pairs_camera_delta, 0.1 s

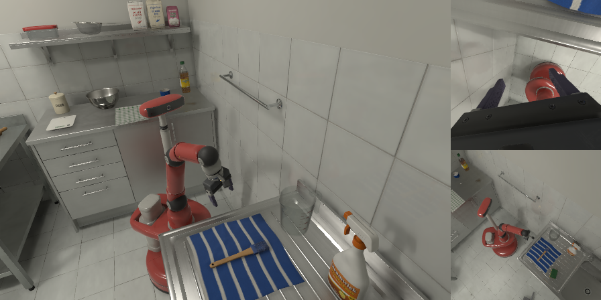R -10 193 1062, 24 76 60, -66 58 -48, 91. Camera 1641, -5 -85 -52

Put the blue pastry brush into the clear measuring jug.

position x=-4 y=+8 z=-33 rotation rx=+6.3 ry=+13.6 rz=+1.0 grip=-3
